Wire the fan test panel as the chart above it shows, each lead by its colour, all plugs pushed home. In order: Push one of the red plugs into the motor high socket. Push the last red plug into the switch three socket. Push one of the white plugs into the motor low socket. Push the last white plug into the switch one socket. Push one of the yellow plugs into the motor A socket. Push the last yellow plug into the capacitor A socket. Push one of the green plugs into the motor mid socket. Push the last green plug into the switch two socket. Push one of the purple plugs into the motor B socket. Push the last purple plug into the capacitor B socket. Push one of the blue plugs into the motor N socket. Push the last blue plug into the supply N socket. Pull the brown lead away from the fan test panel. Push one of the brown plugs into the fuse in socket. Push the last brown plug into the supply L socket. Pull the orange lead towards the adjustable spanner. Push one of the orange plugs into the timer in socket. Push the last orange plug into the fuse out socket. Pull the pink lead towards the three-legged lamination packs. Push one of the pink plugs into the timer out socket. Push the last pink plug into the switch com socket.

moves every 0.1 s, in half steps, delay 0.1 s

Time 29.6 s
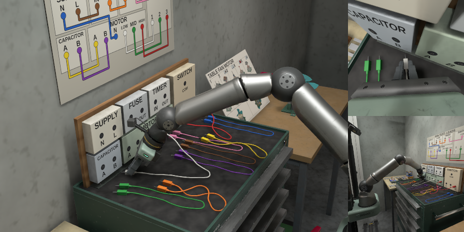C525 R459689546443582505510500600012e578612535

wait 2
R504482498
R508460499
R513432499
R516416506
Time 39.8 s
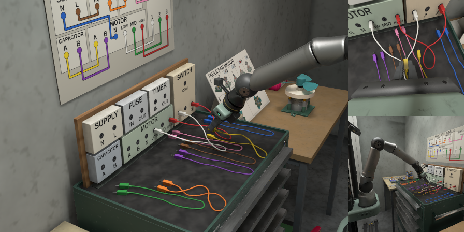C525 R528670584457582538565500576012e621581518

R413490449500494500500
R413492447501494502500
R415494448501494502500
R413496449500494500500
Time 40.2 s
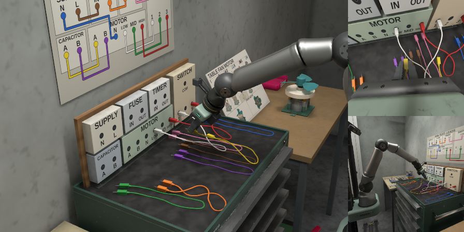C525 R509666573455582536562500579012e612583518

R413500449501494502500
R415506448501494502500
R415516448501492502500e441530511
R417524452501492502500
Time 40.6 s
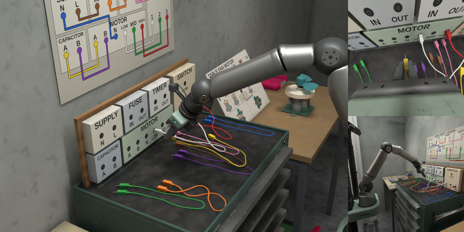C525 R489666561453581534558500582012e599588519

R425528459500494500500
R435528468500496500500
R449520490
R466508507501498502500
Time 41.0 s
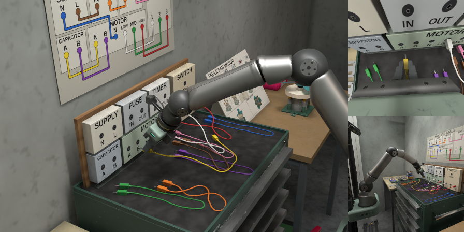C525 R472672552451581531554500584012e586595520

R482500508
R494498505
hold
hold
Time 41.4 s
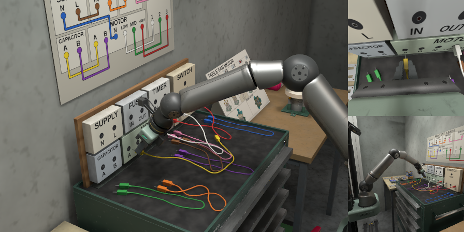C525 R467673553450581531553500585012e582599522

R500500500
hold
hold
hold
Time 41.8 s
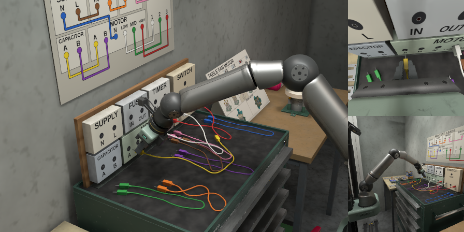C525 R467673553450581531553500585012e582599522

hold
hold
R492500506
R484500509
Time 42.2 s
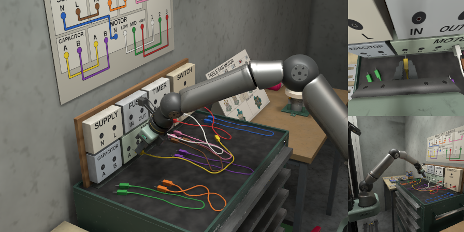C525 R467673553450581531553500585012e582599522

R483502510
R483500510
R479500512
R478500514501500502500
